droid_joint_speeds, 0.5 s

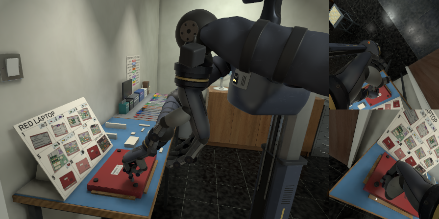R joints 50 1 -85 78 13 -87 93, 518 73 55, 0 0 -100, 97 -24 0, 0, tips 21 44 80, 17 48 125, 6 43 74, -10 40 66, -23 39 60. L joints 74 80 -62 118 92 -99 -157, 444 380 331, 62 -16 -77, 74 -21 64, 31, tips 15 -24 124, 21 -70 125, 4 -69 125, -12 -69 122, -28 -72 110. Torso joints 797. Base. Camera 484 724 522, -11 -95 -29, -99 10 4

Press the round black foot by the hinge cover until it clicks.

[-0.02, -0.01, -0.01, -0.05, -0.02, 0.04, 0.01, 1.00, 0.000, 0.000, 0.000, 0.000, 0.000, 0.000, 0.000, 0.000, 0.000, 0.000, 0.000, 0.000, 0.000, 0.000, 0.000, 0.00, 0.00, 0.00, 0.00, 0.00, 0.00, 0.00, 0.68, 0.000, 0.000, 0.000, 0.000, 0.000, 0.000, 0.000, 0.000, 0.000, 0.000, 0.000, 0.000, 0.000, 0.000, 0.000, 0.000, 0.000, 0.000, 0.000]
